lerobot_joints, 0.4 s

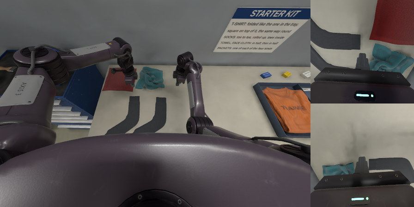R joints 27 -7 3 76 -31 -105 -59, 574 -158 141, 0 0 -100, -100 1 0, 0. L joints 84 24 -105 67 -72 2 44, 567 158 138, -1 0 -100, 100 -1 -1, 0. Torso joints 866. Base. Head 0 63. Camera 121 1 736, 45 0 -89, 0 -100 0
{"right_j1.pos": 27.2, "right_j2.pos": -6.8, "right_j3.pos": 3.2, "right_j4.pos": 75.8, "right_j5.pos": -31.2, "right_j6.pos": -104.7, "right_j7.pos": -59.0, "right_grip.pos": 0, "left_j1.pos": 84.0, "left_j2.pos": 23.8, "left_j3.pos": -104.7, "left_j4.pos": 66.8, "left_j5.pos": -72.1, "left_j6.pos": 1.7, "left_j7.pos": 43.7, "left_grip.pos": 0, "t1.pos": 865.5, "forward.pos": 0.0, "left.pos": 0.0, "turn_left.pos": 0.0, "pan.pos": -0.1, "tilt.pos": 63.0}

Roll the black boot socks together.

{"right_j1.pos": 27.2, "right_j2.pos": -6.8, "right_j3.pos": 3.2, "right_j4.pos": 75.8, "right_j5.pos": -31.2, "right_j6.pos": -104.6, "right_j7.pos": -59.0, "right_grip.pos": 0, "left_j1.pos": 78.3, "left_j2.pos": 27.9, "left_j3.pos": -105.4, "left_j4.pos": 72.5, "left_j5.pos": -66.7, "left_j6.pos": -4.0, "left_j7.pos": 46.8, "left_grip.pos": 36, "t1.pos": 865.5, "forward.pos": 0.0, "left.pos": 0.1, "turn_left.pos": 0.0, "pan.pos": 0.0, "tilt.pos": 63.0}
